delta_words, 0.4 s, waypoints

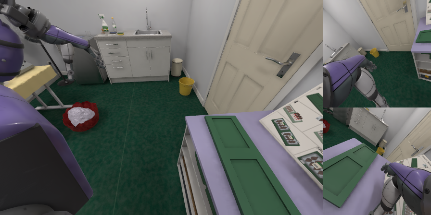R 490 354 43, 0 100 0, -2 0 100, 96, tips 15 -34 108, 21 127 109, 4 128 110, -13 128 107. L -263 170 381, 0 100 0, -53 0 -85, 96, tips 15 12 123, 21 -106 124, 4 -106 125, -13 -107 122. Base. Head 32 42. Camera 1284, 0 67 74, 100 0 0

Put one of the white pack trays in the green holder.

R right 47 down 35 near 84 ccw 4t500500500i500500500m500500500r500500500 L right 0 tipaway 0 B500500500
